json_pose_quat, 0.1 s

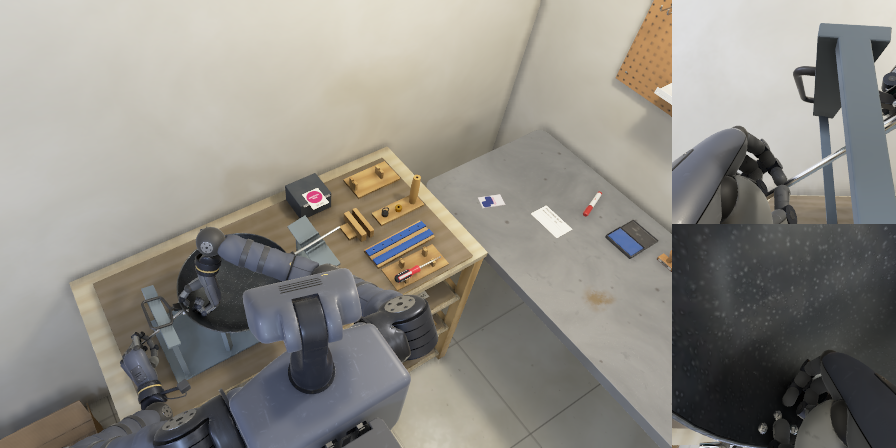R 529 116 169, -1 85 -53, -43 -48 -76, 6, tips 18 32 107, 18 62 108, 6 43 74, -10 40 66, -21 39 60. L 546 236 97, 82 -41 -39, -54 -37 -76, 0, tips 17 -41 105, 19 -56 107, 7 -45 63, -10 -43 56, -22 -41 51. Base. Camera -297 180 1478, 52 -33 -78, -51 -86 2
{"right": {"position": [0.529, 0.116, 0.169], "rotation": [0.472, -0.853, 0.191, 0.111], "gripper": 0.006, "thumb": [0.018, 0.032, 0.107], "index": [0.018, 0.062, 0.108], "middle": [0.006, 0.043, 0.074], "ring": [-0.010, 0.040, 0.066], "little": [-0.021, 0.039, 0.060]}, "left": {"position": [0.546, 0.236, 0.097], "rotation": [0.135, -0.630, 0.545, -0.537], "gripper": 0.000, "thumb": [0.017, -0.041, 0.105], "index": [0.019, -0.056, 0.107], "middle": [0.007, -0.045, 0.063], "ring": [-0.010, -0.043, 0.056], "little": [-0.022, -0.041, 0.051]}, "base": [0.000, 0.000, 0.000]}

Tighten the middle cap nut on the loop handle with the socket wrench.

{"right": {"middle": [0.006, 0.043, 0.073]}, "left": {"position": [0.546, 0.236, 0.098], "rotation": [0.136, -0.629, 0.545, -0.538], "gripper": 0.001, "thumb": [0.023, -0.062, 0.092], "index": [0.028, -0.027, 0.074], "ring": [-0.011, -0.042, 0.056], "little": [-0.021, -0.041, 0.052]}}
